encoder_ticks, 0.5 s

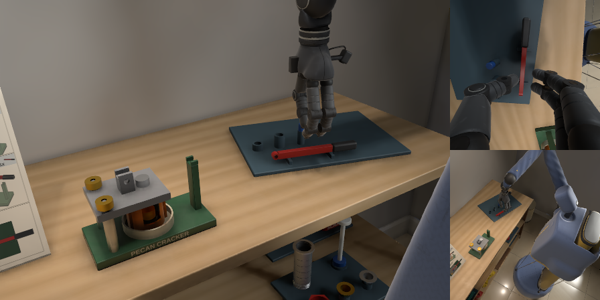R joints 130 27 -120 126 -61 22 20, 593 -80 98, -1 0 -100, -97 25 1, 24, tips 0 -24 176, 15 23 178, -15 23 178. Torso joints 571. Camera -74 464 481, 79 -40 -46, -47 -88 -4
3522,2356,677,3485,1354,2299,2277,24,0,-24,176,15,23,178,-15,23,178,571

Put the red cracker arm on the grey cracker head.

3508,2365,660,3491,1356,2275,2283,24,0,-24,176,15,23,178,-15,23,178,570
